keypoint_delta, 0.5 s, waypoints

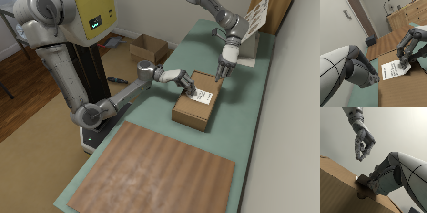R 143 621 629, 71 61 -35, 55 -79 -27, 0, tips 18 46 133, 26 55 136, 7 57 134, -11 48 129. L 258 576 652, -18 96 -21, 18 24 95, 0, tips 18 -45 134, 19 -57 136, 7 -47 73, -11 -45 65. Base. Camera 1525, 0 76 65, 100 0 0

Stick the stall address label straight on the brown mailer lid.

R502500504498500495498500495t494525488i493477488m499489494r499500501 L480519475502502503500500495t501496498i500504499m500500500r500500500 B500500500
